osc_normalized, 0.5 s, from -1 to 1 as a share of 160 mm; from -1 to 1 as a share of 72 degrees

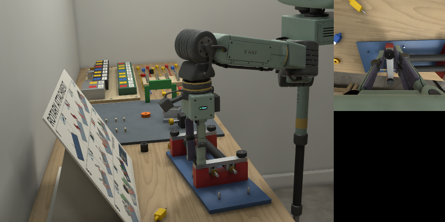R 732 427 89, 0 0 -100, -6 -100 0, 23. Base. Camera 1058 1336 483, -26 -92 -29, -96 29 -5

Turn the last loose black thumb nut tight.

[0.004, 0.001, -0.007, 0.003, 0.004, -0.821, 0.70, 0.000, 0.000, 0.000]
